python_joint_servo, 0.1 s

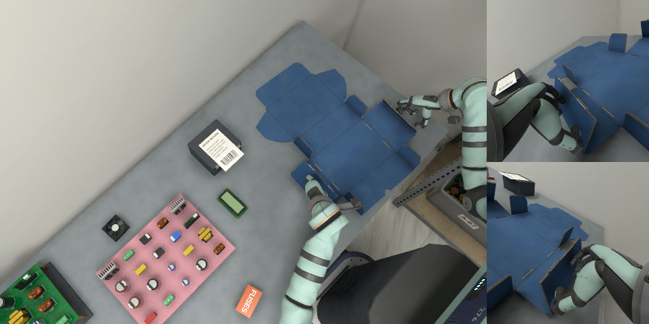R joints 17 13 41 103 82 -125 26, 420 -398 64, -8 37 -93, 100 4 -7, 30, tips 13 10 91, 13 68 91, 5 37 62. L joints 41 21 -49 103 49 -84 87, 448 -40 63, -12 -35 -93, -98 19 6, 30, tips 12 -10 91, 13 -68 91, 6 -36 62. Torso joints 292. Base. Camera 393 304 1096, 25 -23 -94, -69 -73 0
right.servo_j([0.290, 0.228, 0.716, 1.794, 1.439, -2.182, 0.454])
right.gripper.move(0.030)
right.move_thumb(0.013, 0.010, 0.091)
right.move_index(0.013, 0.068, 0.091)
right.move_middle(0.005, 0.037, 0.062)
left.servo_j([0.707, 0.361, -0.847, 1.793, 0.860, -1.466, 1.519])
left.gripper.move(0.030)
left.move_thumb(0.012, -0.010, 0.091)
left.move_index(0.013, -0.068, 0.091)
left.move_middle(0.006, -0.036, 0.062)
torso.move(0.292)
base.move(0.000, 0.000, 0.000)

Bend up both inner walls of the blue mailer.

right.servo_j([0.269, 0.208, 0.673, 1.815, 1.410, -2.139, 0.455])
right.move_index(0.013, 0.069, 0.091)
right.move_middle(0.005, 0.036, 0.062)
left.servo_j([0.716, 0.317, -0.867, 1.753, 0.826, -1.455, 1.526])
left.move_index(0.013, -0.069, 0.091)
